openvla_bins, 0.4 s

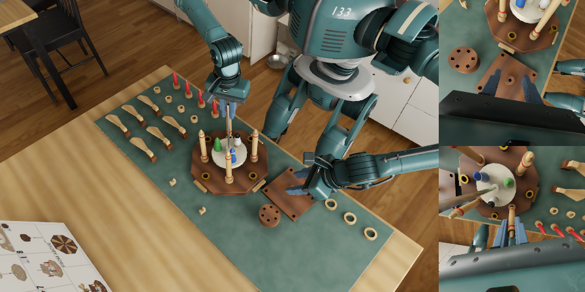R 26 -94 929, 5 61 79, -93 -26 25, 14. L 204 99 874, -49 24 84, 50 -71 49, 46. Base. Camera 833, -5 -61 -79

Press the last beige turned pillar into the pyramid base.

128 132 133 128 128 128 0 128 128 128 128 128 128 106 128 128 128
